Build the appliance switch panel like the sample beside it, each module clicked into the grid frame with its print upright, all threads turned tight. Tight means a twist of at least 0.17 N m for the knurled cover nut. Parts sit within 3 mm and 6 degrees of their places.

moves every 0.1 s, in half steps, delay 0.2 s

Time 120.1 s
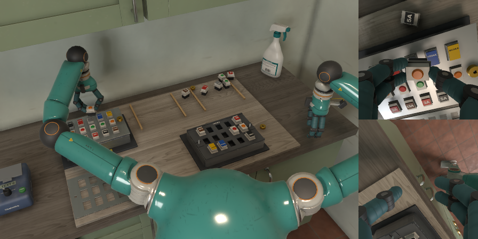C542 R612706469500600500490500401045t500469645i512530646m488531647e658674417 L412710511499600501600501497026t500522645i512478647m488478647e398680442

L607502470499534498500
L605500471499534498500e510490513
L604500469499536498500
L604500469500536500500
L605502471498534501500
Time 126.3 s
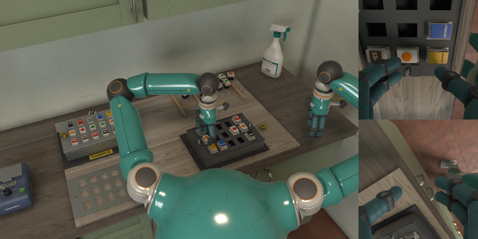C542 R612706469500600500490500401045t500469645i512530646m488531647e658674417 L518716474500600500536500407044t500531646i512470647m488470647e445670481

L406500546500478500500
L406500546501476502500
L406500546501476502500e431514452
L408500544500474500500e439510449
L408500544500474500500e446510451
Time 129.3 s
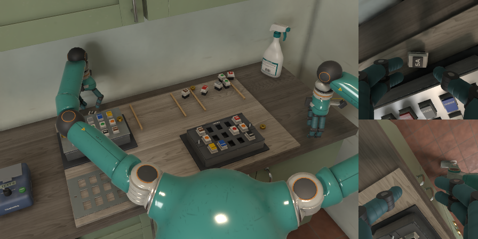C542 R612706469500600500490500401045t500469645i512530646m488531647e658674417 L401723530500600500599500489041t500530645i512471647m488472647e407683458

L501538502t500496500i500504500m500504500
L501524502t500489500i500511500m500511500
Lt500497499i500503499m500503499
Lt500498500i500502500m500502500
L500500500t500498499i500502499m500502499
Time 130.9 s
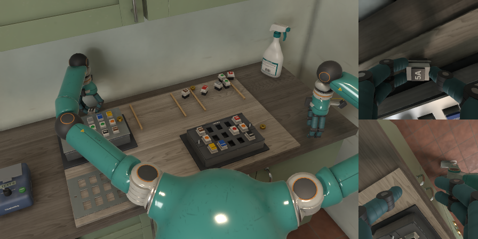C542 R612706469500600500490500401045t500469645i512530646m488531647e658674417 L401725530500600501600500491026t500522645i512479646m488478646e406683458

L571450478498466501500e500478489
L594474471498460501500e493484483
L602492470500456500500
L605500471499452498500
L607500470499450498500
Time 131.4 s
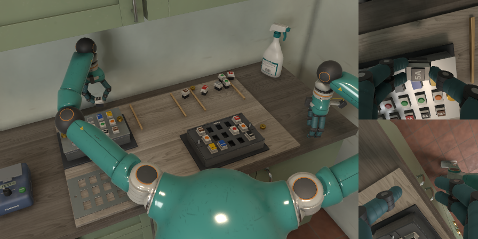C542 R612706469500600500490500401045t500469645i512530646m488531647e658674417 L417710525499600500598501520026t500522645i512479646m488478646e406679456

L607502470499448498500
L604502469499446498500
L604500469499444498500e518490519
L605500471499444498500e524486523
L607500470497444499500e530484527
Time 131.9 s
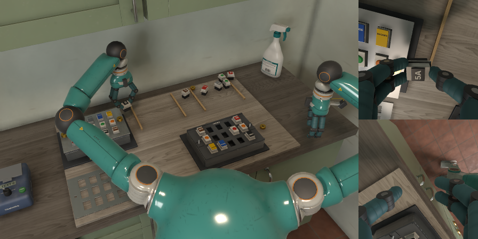C542 R612706469500600500490500401045t500469645i512530646m488531647e658674417 L446711517500600500578500563026t500522645i512479646m488478646e409677458

L606500468497442499500
L605500471499442498500
L605500471499444498500
L605500471499446498500
L607500470499446498500
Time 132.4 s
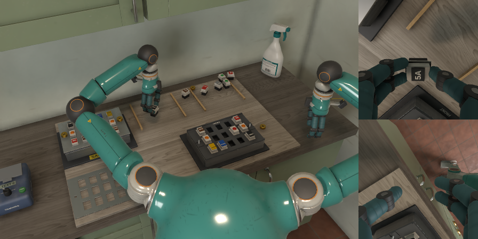C542 R612706469500600500490500401045t500469645i512530646m488531647e658674417 L476710509500600500535500594026t500522645i512479646m488478646e419673467

L606500468500448500500e565474532
L604500469500452500500e569470528
L604500469499454498500e573474527
L604502469499456498500e577480525
L599508473499462498500e575484521
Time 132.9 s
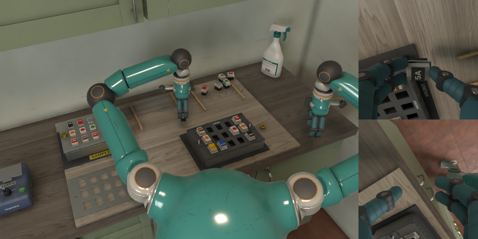C542 R612706469500600500490500401045t500469645i512530646m488531647e658674417 L504710500500600499488501599026t500522645i512479646m488478646e438667476

L585516476499470498500e567488516
L552528485500480500500
L521534494
L504522499499498498500
hold
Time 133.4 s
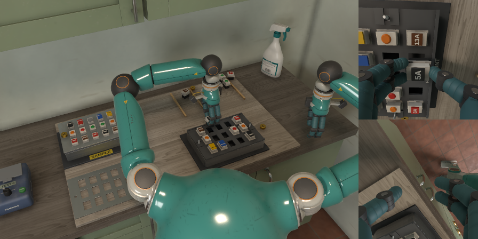C542 R612706469500600500490500401045t500469645i512530646m488531647e658674417 L526715494500600499461501592026t500522645i512479646m488478646e453665481

L500500500
hold
hold
L496500500499506498500
L492502497501508497500
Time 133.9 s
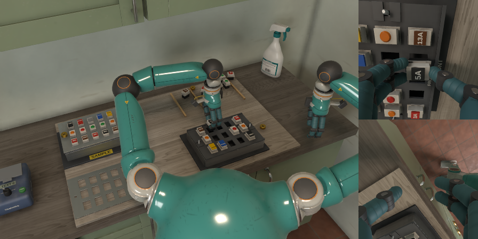C542 R612706469500600500490500401045t500469645i512530646m488531647e658674416 L526717494501600499461502592026t500522645i512479646m488478646e452665481

L493504499501506497500
L497504499
L500504500
L500506500
L500510500
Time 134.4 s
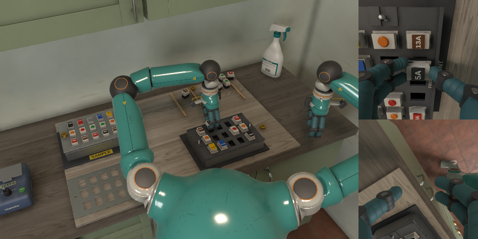C542 R612706469500600500490500401045t500469645i512530646m488531647e658674416 L525718494503600499465502594026t500522645i512479646m488478646e450666481

L500510500
L500506500
hold
hold
L500508500t500484494i500512496m500512496
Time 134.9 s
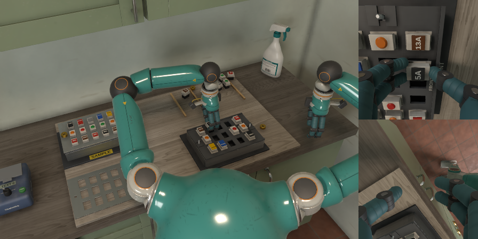C542 R612706469500600500490500401045t500469645i512530646m488531647e658674416 L525720494502600499465502594026t500522645i512479646m488478646e450667481

L500516500t500477490i500518494m500519494
L500524500t500475489i500519493m500520493
L500530500
L500530500i500520493
L500536500
L501530502
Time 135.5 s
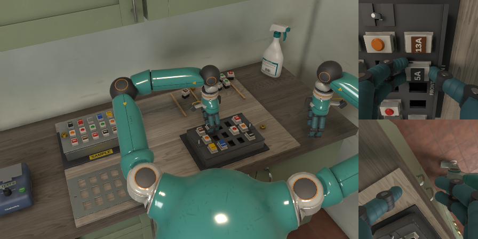C542 R612706469500600500490500401045t500469645i512530646m488531647e658674416 L525723493503600500465501594025t500521644i512479646m488479646e450669482

Lt500482493i500515496m500515495
L501518502t500493498i500505499m500505499
L500506500t500501500i500499500m500499500
L500498500t500502500i500498500m500498500
L500488500t500503500i500497500m500497500
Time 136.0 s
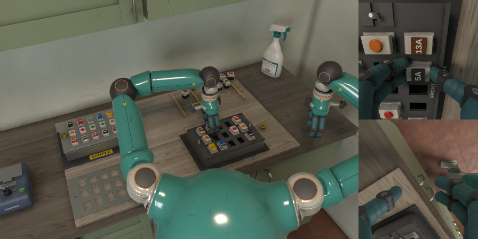C542 R612706468500600500490500401045t500469645i512530646m488531647e658674416 L525724493503600499465502594026t500522644i512479645m488479646e450669482

L500472500t500504500i500496500m500496500
L500458500t500504500i500495500m500495500
L500446500t500504501i500496501
L500438500i500498501
L501446497
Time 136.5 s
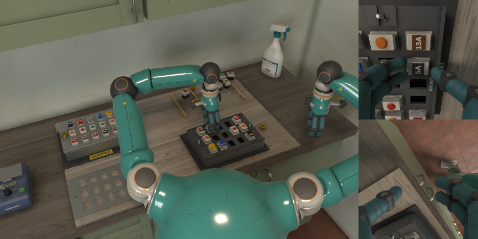C542 R612706469500600500490500401045t500469645i512530646m488531647e658674416 L525717494503600499465502594037t500527645i512473646m488473646e450666481

L501462497
L500480500
hold
hold
hold
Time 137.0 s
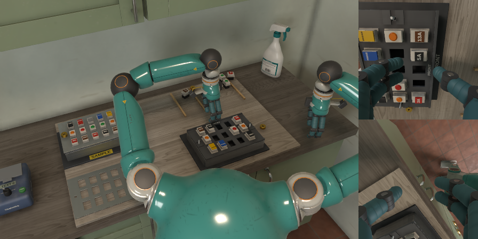C542 R612706469500600500490500401045t500469645i512530646m488531647e658674416 L525707493503600499465502594040t500529646i512472647m488471646e452662479

B500499503
B501495510
B502489521
B503484532
B505479543
B506474552
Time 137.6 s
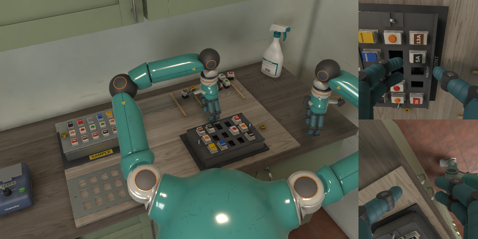C542 R611706473500600500494500400045t500469645i512530646m488531647e660674425 L523707494503600499461502592040t500529646i512472647m488471646e450662475

B506471559
B507468564
B508466568
B509465572
B509465572
